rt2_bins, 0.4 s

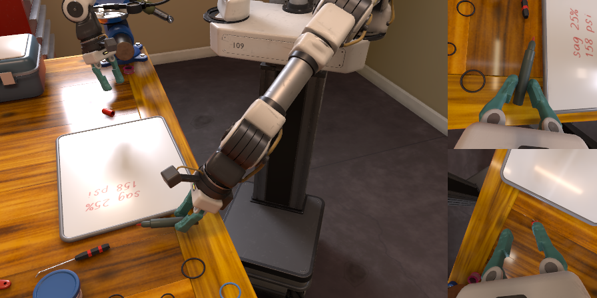R 314 -413 94, 6 33 -94, 99 -17 0, 33. L 646 -66 36, 26 -51 -82, -89 -46 0, 16. Camera 1058 158 556, -75 -26 -61, -33 95 0

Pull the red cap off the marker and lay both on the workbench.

0 128 128 128 128 128 128 139 128 129 117 129 127 130 140
